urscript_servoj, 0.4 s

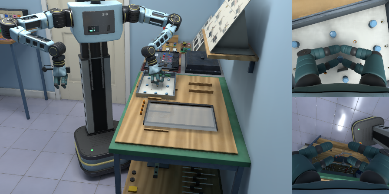R joints 84 76 -101 125 -102 77 65, 372 -290 110, -1 -1 -100, -97 26 0, 28, tips 19 -22 109, 19 22 109, -19 23 109, -19 -23 109. L joints 67 70 -103 128 -143 77 26, 383 307 41, 29 28 -92, 71 -71 0, 0, tips 19 7 108, 19 -7 108, -19 -11 109, -19 11 109. Torso joints 734. Base. Camera 1775 -388 777, -81 35 -47, 38 92 2
servoj([1.4632, 1.3273, -1.7691, 2.1788, -1.7740, 1.3525, 1.1381]) # right
rq_move(190) # right
set_thumb([0.019, -0.022, 0.109]) # right
set_index([0.019, 0.022, 0.109]) # right
set_middle([-0.019, 0.023, 0.109]) # right
set_ring([-0.019, -0.023, 0.109]) # right
servoj([1.1607, 1.2262, -1.8007, 2.2353, -2.4907, 1.3519, 0.4617]) # left
rq_move(255) # left
set_thumb([0.019, 0.007, 0.108]) # left
set_index([0.019, -0.007, 0.108]) # left
set_middle([-0.019, -0.011, 0.109]) # left
set_ring([-0.019, 0.011, 0.109]) # left
set_torso([0.734])
set_base([0.000, 0.000, 0.0000])

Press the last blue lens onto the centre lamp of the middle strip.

servoj([1.4632, 1.3274, -1.7692, 2.1795, -1.7752, 1.3520, 1.1389]) # right
servoj([1.1435, 1.2193, -1.8100, 2.2232, -2.5122, 1.3383, 0.4736]) # left
rq_move(254) # left
set_thumb([0.019, 0.006, 0.108]) # left
set_index([0.019, -0.006, 0.108]) # left
set_middle([-0.019, -0.009, 0.108]) # left
set_ring([-0.019, 0.009, 0.108]) # left
set_base([0.000, 0.000, 0.0002])
